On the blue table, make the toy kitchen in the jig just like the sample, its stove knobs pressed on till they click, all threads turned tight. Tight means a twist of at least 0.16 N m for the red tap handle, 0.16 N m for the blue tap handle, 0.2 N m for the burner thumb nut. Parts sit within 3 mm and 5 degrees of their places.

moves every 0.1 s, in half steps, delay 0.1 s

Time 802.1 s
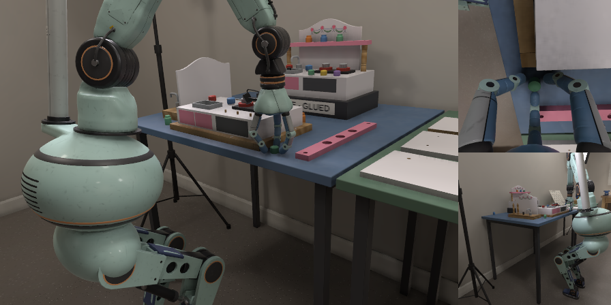C519 R527571461500600500598500521034t500475647i522513647m479513646e480437480

Rt500505500i496497500m504497500
Rt500505500i495498500m504497500
Rt500505500i495498500m504498500
Rt500505500i495498500m504498500
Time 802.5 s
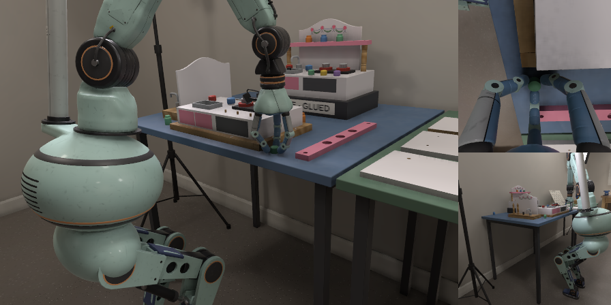C519 R527571461500600500598500521021t500482647i517509647m483509647e480437480

Rt500501500i499499500m501500500
Rt500508496i489493494m511494494
Rt500517491i479488486m521488487
Rt500522487i472484480m527484481
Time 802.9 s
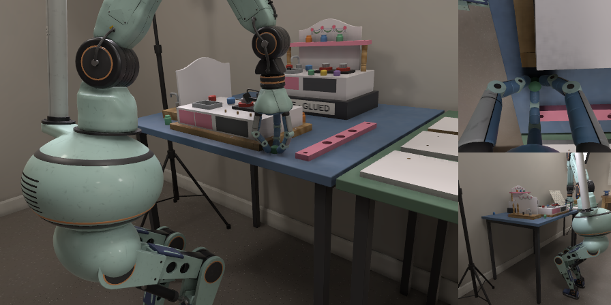C519 R527571461500600500598500521017t500484647i515508647m485509646e480437480

R499488501i473485481
R497466503m525485482
R492440510500498500500
R485416519500496500500i474486481
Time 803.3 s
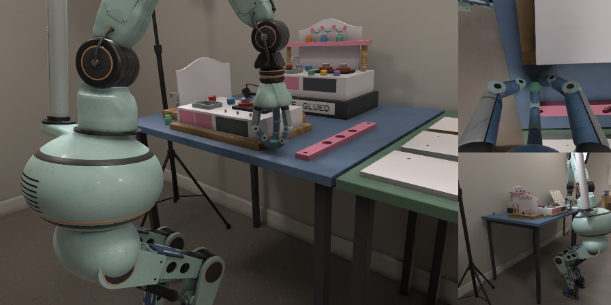C519 R526566462500600500598500521015t500485646i514508646m487509646e477435480

R474404534500496500500
R462406551500494500500
R453426573501494501500
R443464592501496501500
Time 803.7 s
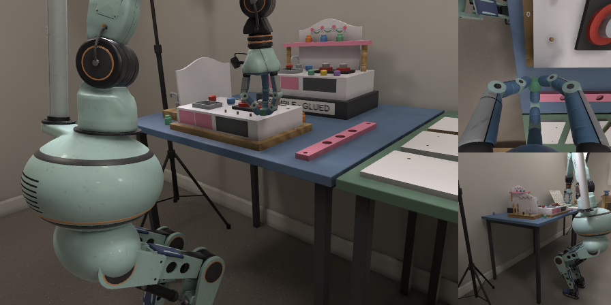C519 R520546471501600500597499525015t500485646i514508646m487509646e458427485

R440494601501496501500
R439508602m524483482
R439512593501498501500
R440508579
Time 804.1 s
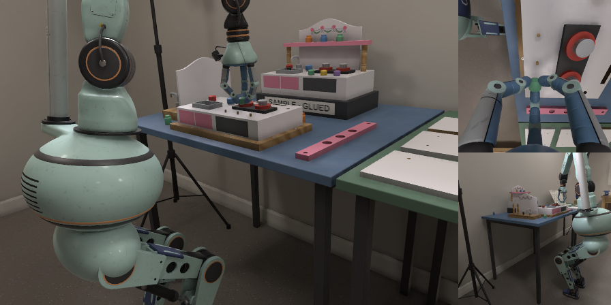C519 R507545492501600499596499527015t500485646i514508646m486508646e444423488

R449506557503498503500i474487482
R463510536
R479514522
R492514510
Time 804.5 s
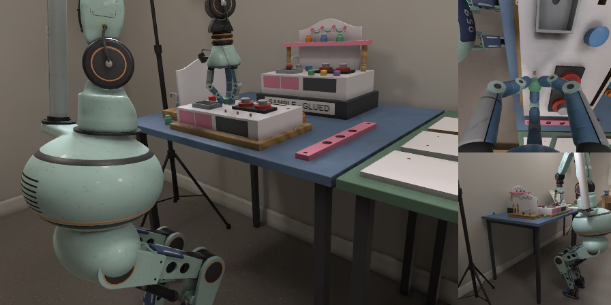C519 R497547503500600499596500528015t500485646i513508646m486508646e438422487

R499512501
R500510500
R500506500
R500504500
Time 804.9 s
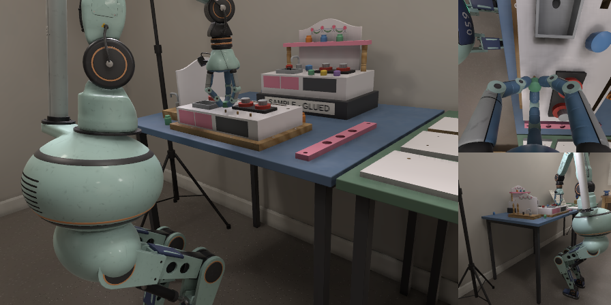C519 R497549504499600500596501528015t500485646i513508646m486508646e440422488

hold
hold
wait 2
R499502501499500499500t500525484i469483476m531481475
R496506501t500526483i468482474m532481473
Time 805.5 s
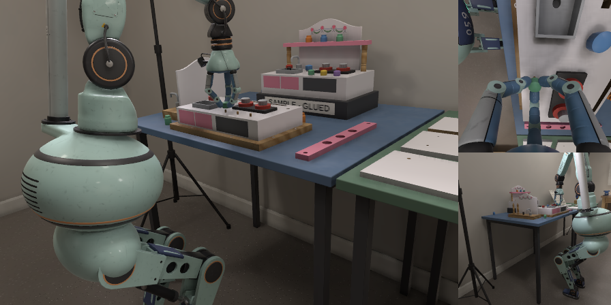C519 R497549504499600500596501528015t500485646i513508646m486508646e440422488

R496506501499500499500
R499504501
hold
R500504500
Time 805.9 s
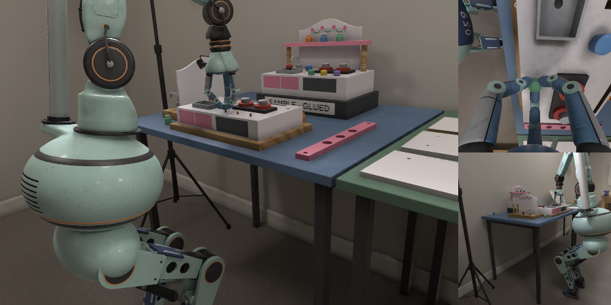C519 R496550504500600499596500528014t500486645i513508646m486508646e440422488

R500504500
R500504500
R500506500
R500508500
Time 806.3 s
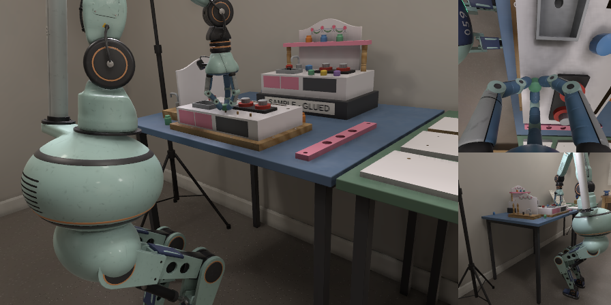C519 R496551504500600499596500528014t500486645i513508646m486508646e441423488

R500510500
R500508500
hold
R500500500
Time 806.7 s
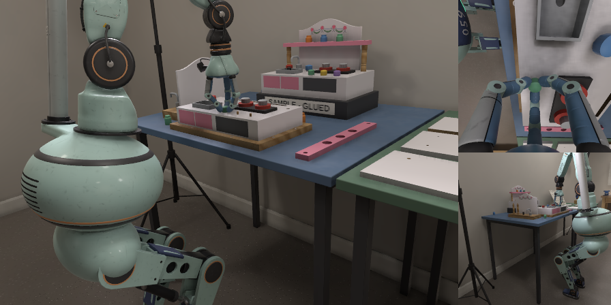C519 R496553504500600499596500528014t500486645i513508646m487508645e442423489

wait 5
R500502500
R500506500
R500510500
R500512500
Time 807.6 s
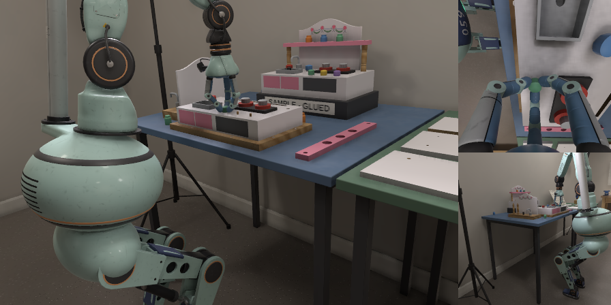C519 R496553504501600499596500528014t500486645i514508645m487508645e442423489

R500516500
R500518500t500525484i467483474m531480474
R501500501t500526484i468481474m532481474
hold
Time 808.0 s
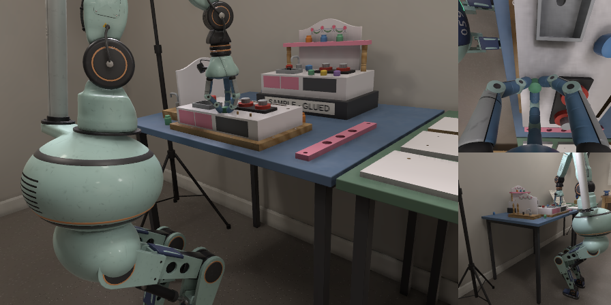C519 R496553504500600499596500528014t500486645i513508645m486508645e443423489

hold
R500502500
hold
hold
R500500500
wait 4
Rt500514493i482490489m518490489
Rt500501500i499500500m501500500
Rt500498500i502501500m498501500
Rt500496500i503502500m497501500
Rt500493500i505503500m494503500
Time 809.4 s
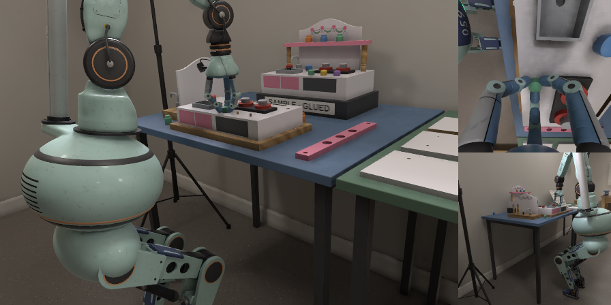C519 R496553504500600499596500528018t500484646i515509646m485509646e442423489

Rt500492500i506504500m494503500
Rm495503501
Rt500497501i503502501
R500488503
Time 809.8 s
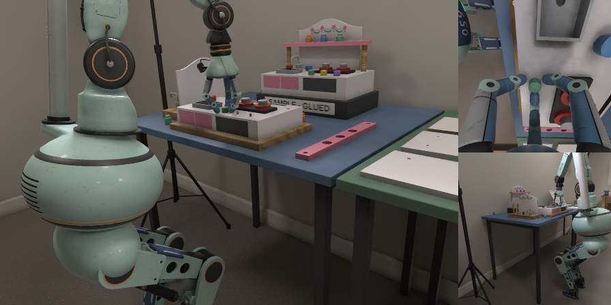C519 R496553504500600499596500528032t500476646i521512646m479512646e443423489

R500468506m501500500
R499454528500508500500m499500500
R498452569500520500500m499500500
R500460600500528500500m499500500
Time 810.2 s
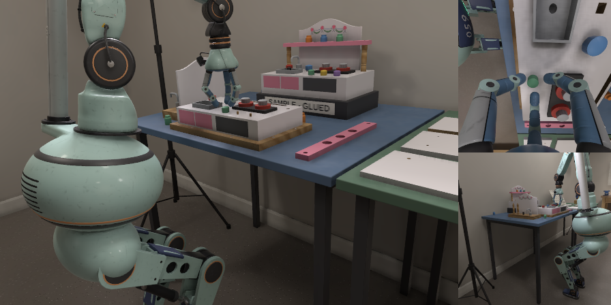C519 R496547507501600499597499525034t500475647i522513647m479513647e438422487

R502466615501532501500
R507470623503534500500m501500500
R516478621503532500500
R524484621501530501500
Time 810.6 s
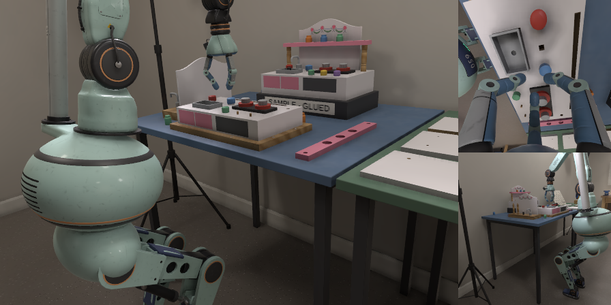C519 R497539531501600499600499502035t500475647i522513647m478513647e442423489

R534490621501528501500
R540494621503526500500
R541496619503526500500
R542498621503526500500
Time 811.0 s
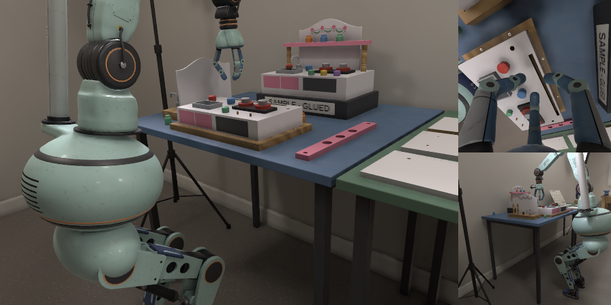C519 R504536557500600498598499481034t500475647i522513647m479513647e453429502

R543498618503524500500
R544498620503524500500
R545498621504526499500
R544504620501528499500
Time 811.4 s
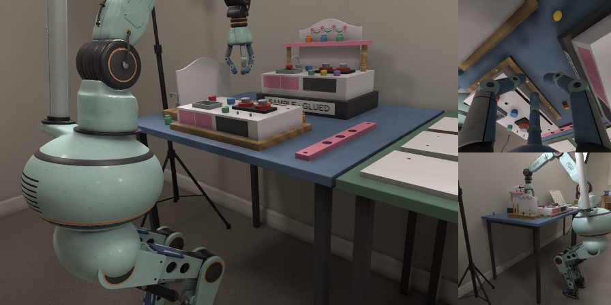C519 R513535583500600499593500463034t500475647i522513647m479513647e464440519

R540514615501528499500
R531544596503528500500
R518586565503528500500
R504606531501524499500
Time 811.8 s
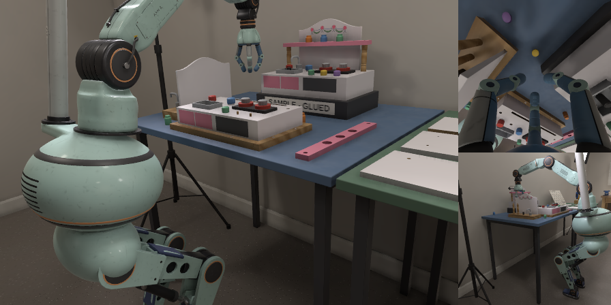C519 R521539607500600499583500444034t500475647i522513647m479513647e472460537

R495600510503518497500
R493584498501514499500
R496562496501510499500
R497540497
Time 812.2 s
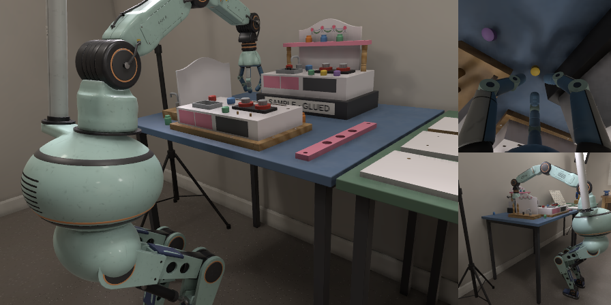C519 R521560611500600499574500432034t500475647i522513647m479513647e475470542

R499520499
R500508500
R500504500
R500504500
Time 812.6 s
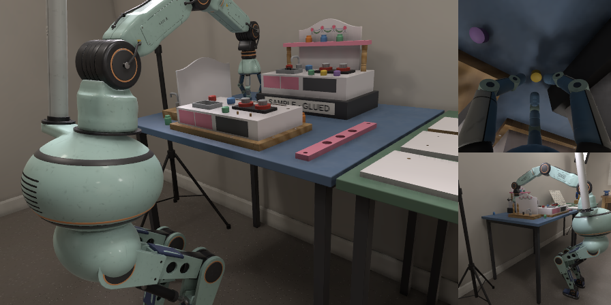C519 R520565610501600500572500431034t500475647i522513647m479513647e475471543

hold
hold
hold
R506512503501502501500
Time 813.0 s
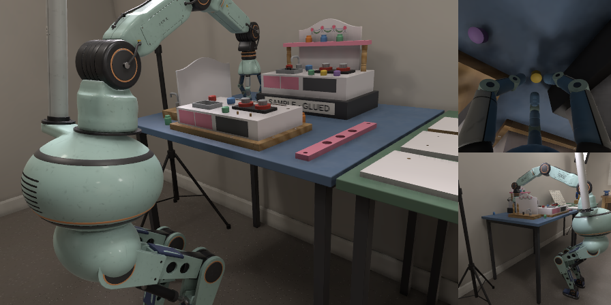C519 R520566610501600500572500431034t500475647i522513647m479513647e475471543

R507524505
R506528503
R501522501
R500512500
